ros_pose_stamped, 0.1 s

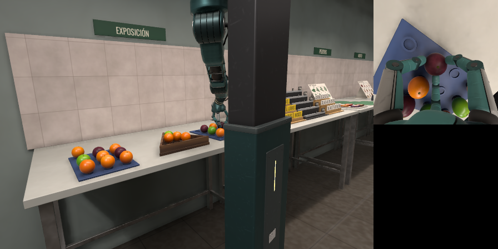R 433 -514 50, 2 -23 -97, -100 4 -3, 46, tips 0 -31 152, 27 15 151, -27 16 152. Base. Camera -437 603 323, 72 -66 -19, -68 -73 -4
pose: {position: {x: 0.4331, y: -0.5143, z: 0.0503}, orientation: {x: 0.686, y: -0.718, z: 0.091, w: 0.075}}
gripper: {position: 0.0456}
thumb: {thumb_x: 0.0000, thumb_y: -0.0313, thumb_z: 0.1515}
index: {index_x: 0.0267, index_y: 0.0154, index_z: 0.1513}
middle: {middle_x: -0.0270, middle_y: 0.0156, middle_z: 0.1515}
base: {forward: 0.0000, left: 0.0000, turn_left: 0.000}

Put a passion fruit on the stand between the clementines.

pose: {position: {x: 0.4339, y: -0.5138, z: 0.0571}, orientation: {x: 0.686, y: -0.718, z: 0.091, w: 0.075}}
gripper: {position: 0.0308}
thumb: {thumb_x: 0.0000, thumb_y: -0.0260, thumb_z: 0.1499}
index: {index_x: 0.0180, index_y: 0.0101, index_z: 0.1480}
middle: {middle_x: -0.0190, middle_y: 0.0110, middle_z: 0.1490}
